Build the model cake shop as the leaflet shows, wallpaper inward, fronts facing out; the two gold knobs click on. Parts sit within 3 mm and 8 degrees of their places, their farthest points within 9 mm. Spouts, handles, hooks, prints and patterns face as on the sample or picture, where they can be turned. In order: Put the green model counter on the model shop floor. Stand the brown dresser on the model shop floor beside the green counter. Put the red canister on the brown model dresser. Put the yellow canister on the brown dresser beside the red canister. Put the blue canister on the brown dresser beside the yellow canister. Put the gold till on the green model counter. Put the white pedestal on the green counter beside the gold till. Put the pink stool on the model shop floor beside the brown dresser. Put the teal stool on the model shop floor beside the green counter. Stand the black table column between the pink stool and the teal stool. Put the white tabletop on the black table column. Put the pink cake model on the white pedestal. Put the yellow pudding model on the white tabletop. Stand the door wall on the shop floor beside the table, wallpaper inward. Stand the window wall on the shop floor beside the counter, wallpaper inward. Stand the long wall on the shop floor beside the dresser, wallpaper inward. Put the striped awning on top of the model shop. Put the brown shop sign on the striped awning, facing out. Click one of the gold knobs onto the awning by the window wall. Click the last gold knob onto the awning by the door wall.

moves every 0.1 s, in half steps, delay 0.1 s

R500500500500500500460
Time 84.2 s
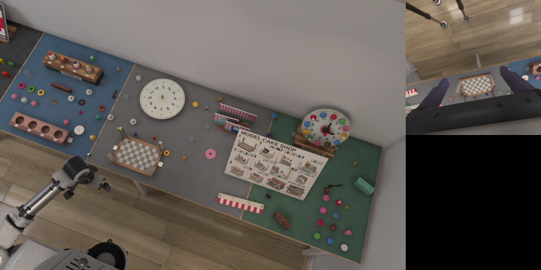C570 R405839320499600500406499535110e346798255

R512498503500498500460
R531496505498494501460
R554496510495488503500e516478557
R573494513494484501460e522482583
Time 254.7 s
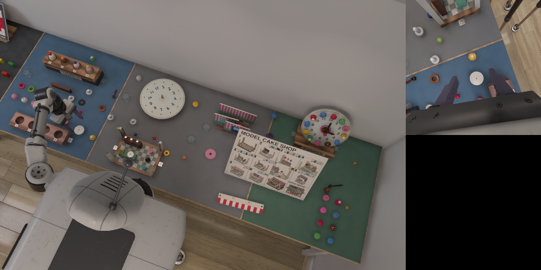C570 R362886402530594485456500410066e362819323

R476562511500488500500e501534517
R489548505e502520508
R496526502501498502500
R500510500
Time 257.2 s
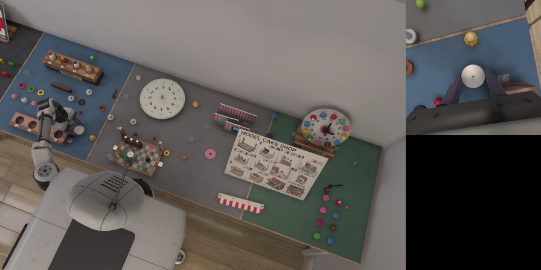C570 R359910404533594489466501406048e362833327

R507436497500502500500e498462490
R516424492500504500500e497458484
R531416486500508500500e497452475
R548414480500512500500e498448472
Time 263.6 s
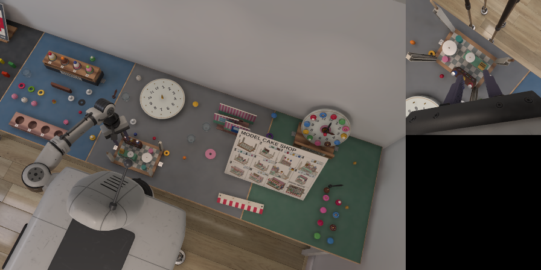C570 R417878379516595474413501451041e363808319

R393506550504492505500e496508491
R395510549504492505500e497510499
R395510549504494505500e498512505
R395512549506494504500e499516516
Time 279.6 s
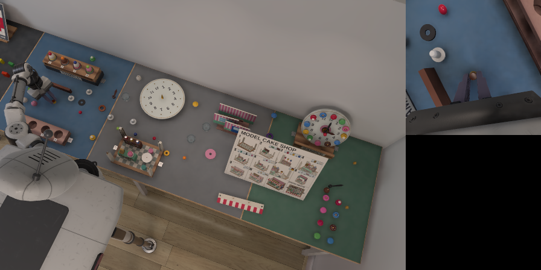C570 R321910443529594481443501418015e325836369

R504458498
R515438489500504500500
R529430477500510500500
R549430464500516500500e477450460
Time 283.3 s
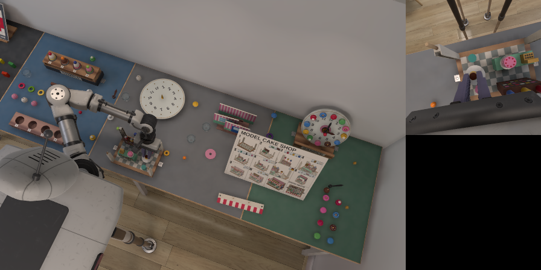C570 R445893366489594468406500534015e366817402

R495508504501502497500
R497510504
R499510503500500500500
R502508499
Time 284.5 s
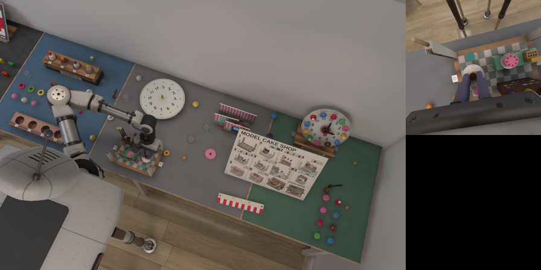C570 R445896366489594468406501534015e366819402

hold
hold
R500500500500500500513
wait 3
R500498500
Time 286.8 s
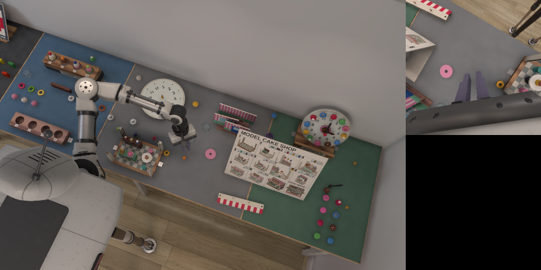C570 R494879371517593466411500455012e397810408

R595494546499460498500e560494496
R596496550499460498500e565494494
R599496555501460497500e566496491
R600498562501460497500e570502489
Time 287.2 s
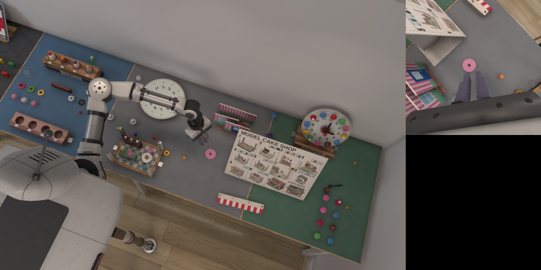C570 R514878380527592471428500431012e410809407

R599500566501460497500e571506487
R598502567499462498500e574510483
R589504562501466497500
R575506557501470497500
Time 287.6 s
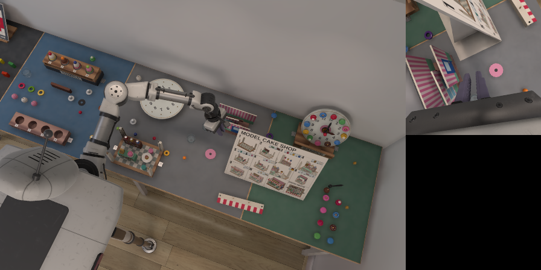C570 R534878394534592479450499413012e426810404

R556506544501478497500
R538510533502486499500
R519508517502492499500
hold
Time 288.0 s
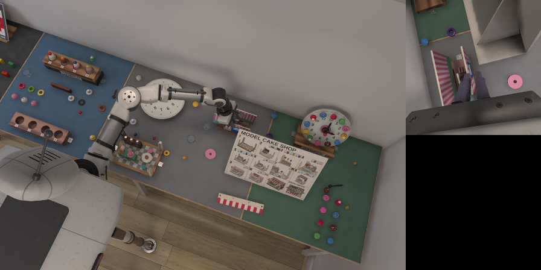C570 R547879403538591485465500406012e437814401

hold
hold
R508516503
R514530507
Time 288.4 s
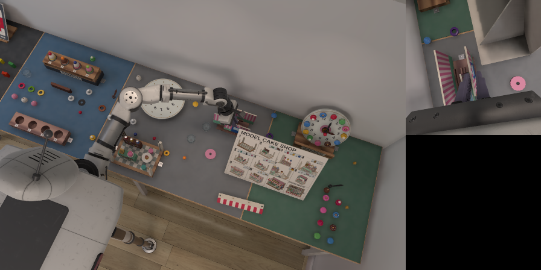C570 R548880404539591486466500406012e437814401

R517538503e523518493
R515534499
R513526499500500500500
R508518498
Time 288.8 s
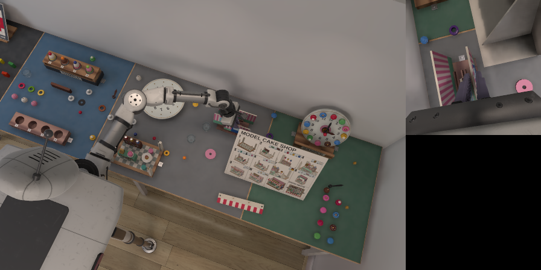C570 R551886405539591486466500406012e441818400

R504510498
hold
hold
R500500500500500500488
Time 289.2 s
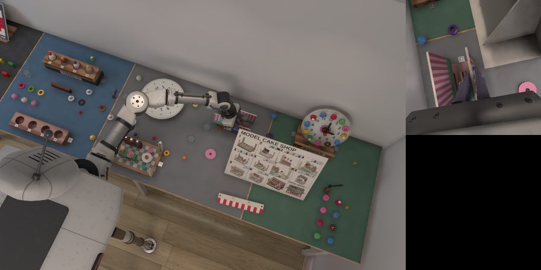C570 R552889404538591486466500406012e442820399

hold
hold
hold
hold
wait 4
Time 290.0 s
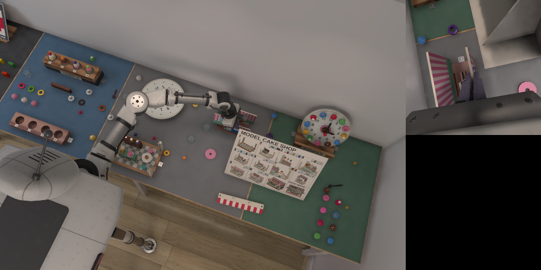C570 R552889404538591486466500406003e442820399

hold
R500480500
R500456500
R495432498500504500500
R484422494500508500500e483458501
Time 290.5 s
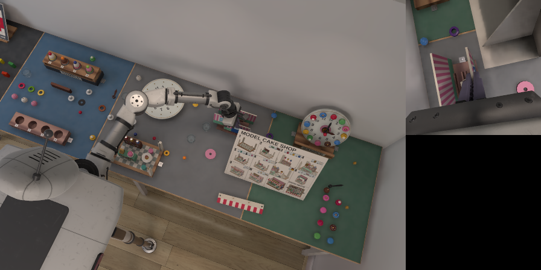C570 R552885404538591486466500406003e442818399

R461418483500518500500e464452508
R437424470498528501500e445458515
R424438465498536501500
R419452463498538501500
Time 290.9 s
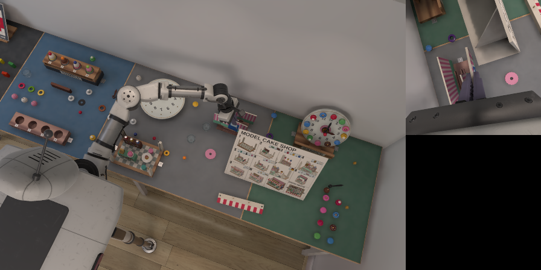C570 R545868401537591482455500411003e435809401

R417464459500540500500
R415470460500540500500
R415474460498540501500e439490511
R416476462498540501500e442488507
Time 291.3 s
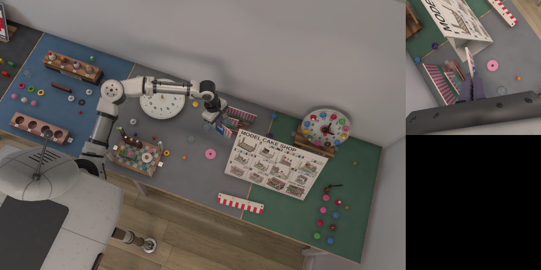C570 R528860393531591473432501426003e420806405

R416480462498540501500
R416482462499540503500
R416484462499540503500
R417486464499540503500
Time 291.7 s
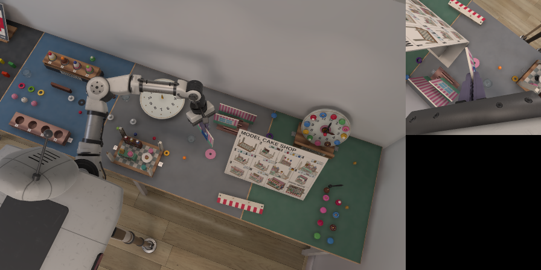C570 R510855385522591466415501448003e408804406

R416490467498540501500
R416490467498540501500e449502500
R416492467501538502500
R416492467501540502500
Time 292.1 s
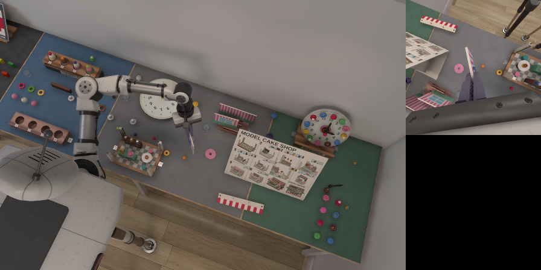C570 R493853378511592461403500474003e397805407

R416494467499540503500
R416496467499540503500
R416498467499540503500
R417498468498538501500e455510494
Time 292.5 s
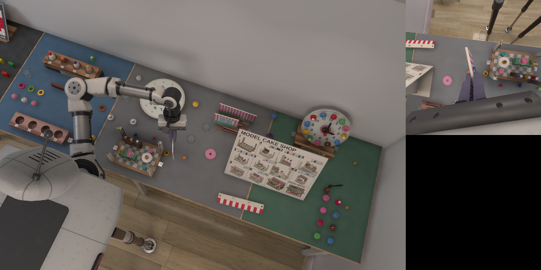C570 R475851371499592461400499502003e388807406

R426502473498534501500e462508494
R435504475498530501500
R451508481498524501500
R465510487501516502500
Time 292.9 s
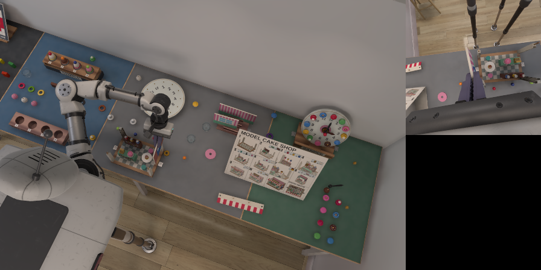C570 R459852365489592462404499527003e379809405

R484506494501508502500
R495502498
hold
hold
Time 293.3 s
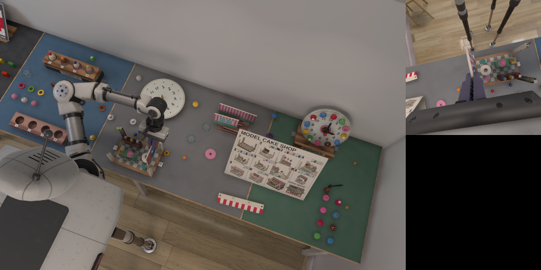C570 R455853363485592463406498534003e377810405

R499502498502500499500
R498504496507500497500
R496506495511500495500
R496508497
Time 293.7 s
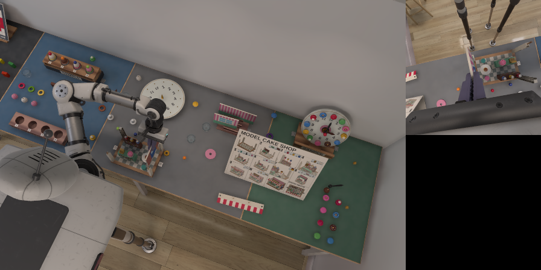C570 R455854363486593466406498534003e377810404

R499510498
R503512501
R501512502
R500510500
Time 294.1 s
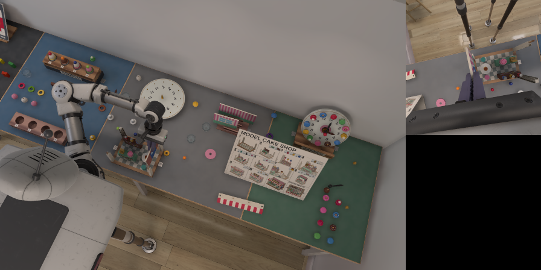C570 R454856363487594468406499534003e376810404

R500510500
R500512500
R500512500
R500512500
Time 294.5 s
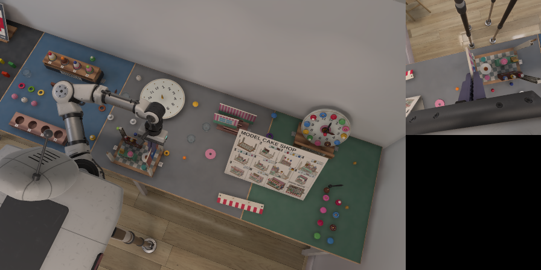C570 R454858363487594468406499534003e376811405

R500510500
R499508498
hold
R498502496
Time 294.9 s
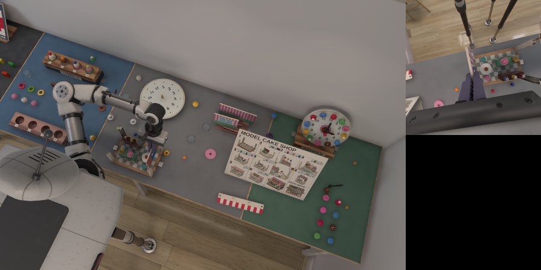C570 R454860362487594468406499534003e376813405

R498504496
R499508498
R499510498
R498510501
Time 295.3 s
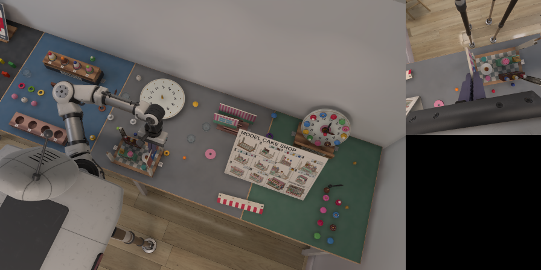C570 R454861362488594468406499533003e375813405

R499510503495502503500
R500512504
R500512504494500505500
R500510504494500505500
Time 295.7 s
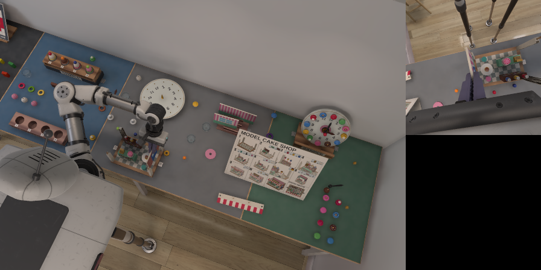C570 R455863363487593466406500534003e376815405

R500508504495500503500
R499506503496500502500
hold
hold
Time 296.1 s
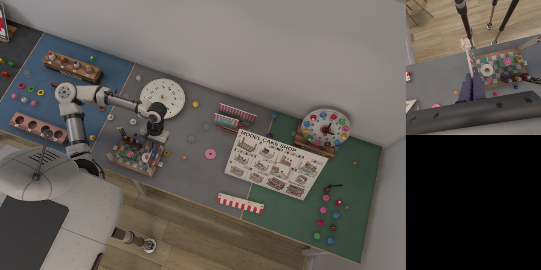C570 R455865364486592462406500534003e376817406

R500510500
R500522500501500502500e503500501
R500536500
R498544501501500502500
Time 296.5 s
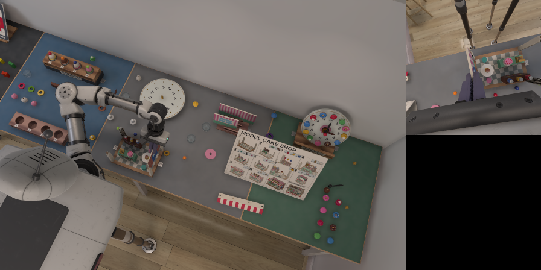C570 R455868364486592463406499534003e376818406

R498552501
R498554501502500504500
R498552501
R498544501
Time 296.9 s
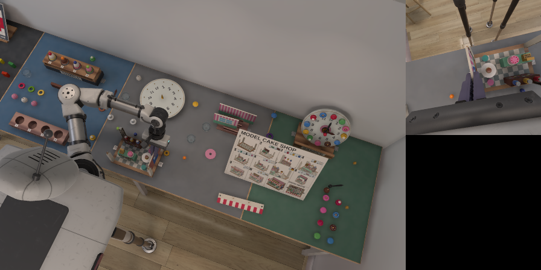C570 R455878363486592462406499534003e376823406

R498534501
R498524501
R498514501
hold
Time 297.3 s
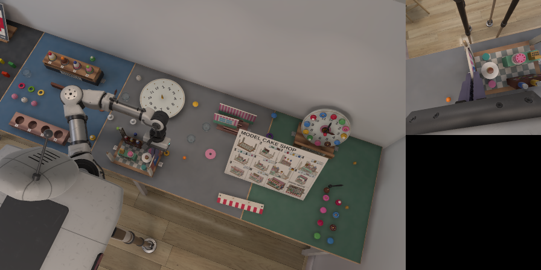C570 R455885364486592462406499534003e377827407

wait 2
R498500501
R498504501
R498508501
R497510499
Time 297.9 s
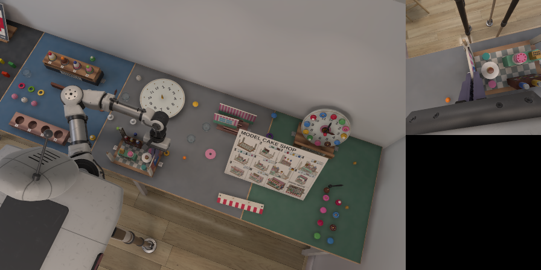C570 R455886364486592463406499534003e377827407

R497510499
R498512501
R500500500500500500500
R498500501501500502500
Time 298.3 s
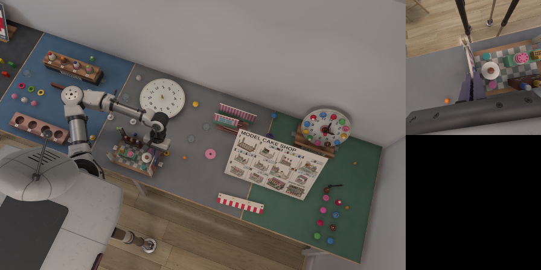C570 R455887363486592463406499534003e377828407

hold
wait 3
R498500501501500502512
hold
hold
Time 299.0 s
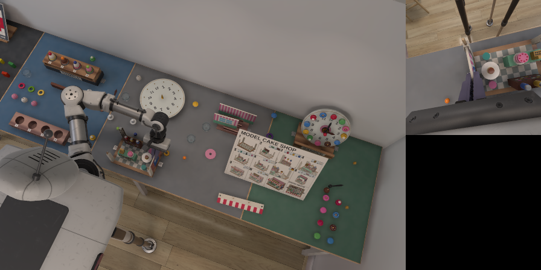C570 R455887363486592463406499534003e377828407

hold
R500498500501500502500
R500480500
R502462504
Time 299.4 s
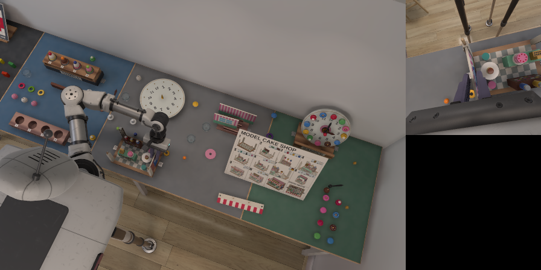C570 R455887363485592463406498534015e377828407

R508454518502490499500
R518458538502480499506
R526468556502470499500
R531478567504466498500e494482496
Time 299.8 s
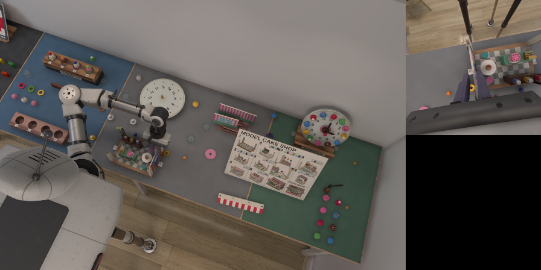C570 R457878367488592463404498527015e376824407

R534484572506462499500e492482497
R533488575504462500500e499484498
R533492575504462498500
R535492574504462498500
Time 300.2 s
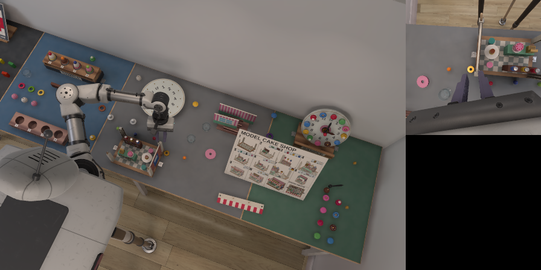C570 R463874382498593463400498501021e375821406

R535492574506462499500
R534492572504462500500
R530494568504464500500e514486502
R526496561504470500500e514486502
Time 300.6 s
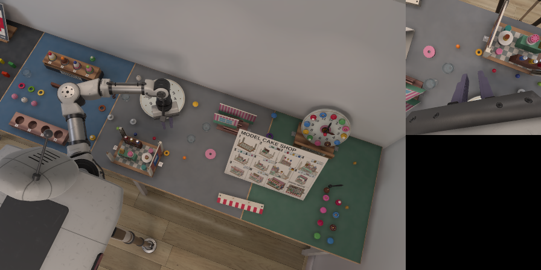C570 R471873397508594467404499474021e377819406

R519496546504476500500e512490501
R515498533503484501500e507496501
R508500518500490500500e504496500
R503500505e500498500
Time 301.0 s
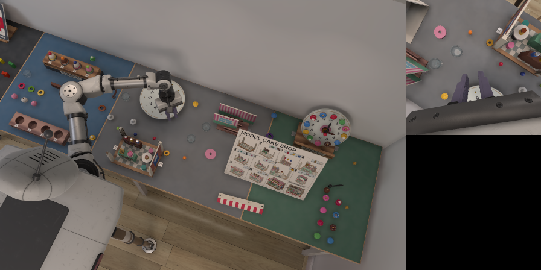C570 R475872408513595471410499457021e380817407

hold
hold
hold
B499497500
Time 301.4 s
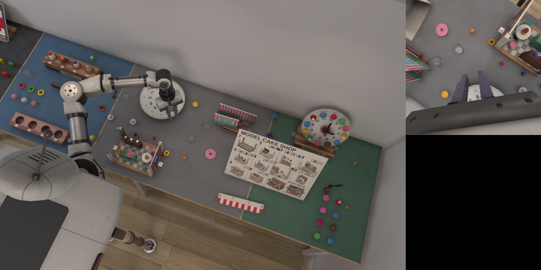C570 R475872408514595470411499455021e380817407

B496491500
B493484500
B490477500
B488471500
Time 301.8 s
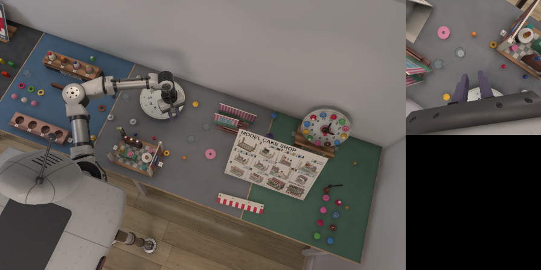C570 R479872405514595470411499455021e383817404

B486466500
B484463500
B483460500
B482458500
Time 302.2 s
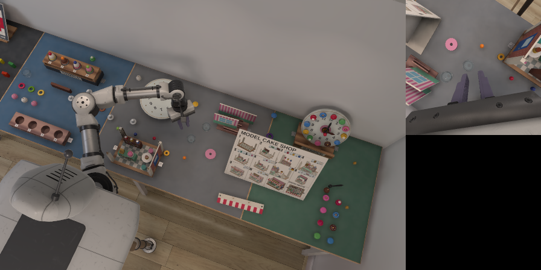C570 R490872395514595470411499455021e393817394

B482458500
B482459500
B484462501
B485465501
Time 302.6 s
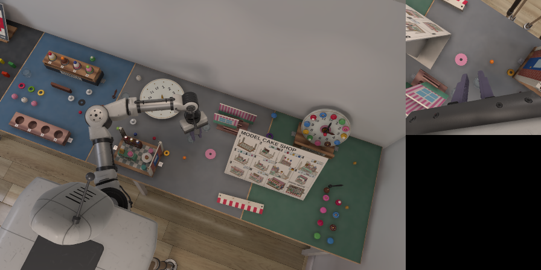C570 R504872381514595470411499455021e407817381

B487469500
B489474500
B492481500
B495488500
